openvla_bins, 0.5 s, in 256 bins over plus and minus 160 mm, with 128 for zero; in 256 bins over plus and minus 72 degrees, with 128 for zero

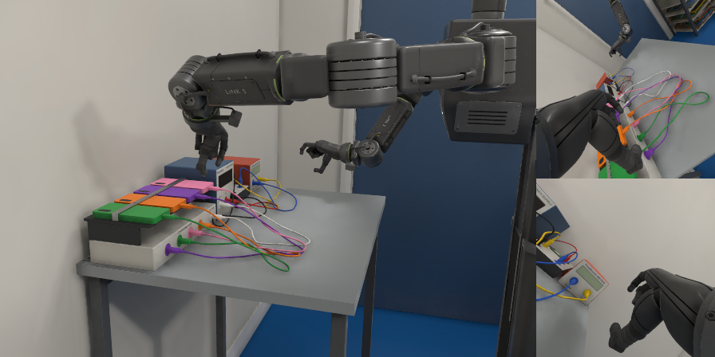R 127 -52 1641, -66 54 51, -62 -78 3, 38, tips 13 5 96, 13 74 97, 5 37 63, -8 34 56, -18 33 50. L -110 -18 999, -16 93 32, -29 26 -92, 39, tips 13 -4 96, 13 -74 97, 5 -37 62, -8 -34 55, -18 -33 50. Base. Camera 1255, 1 -97 -24

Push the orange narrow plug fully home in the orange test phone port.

done
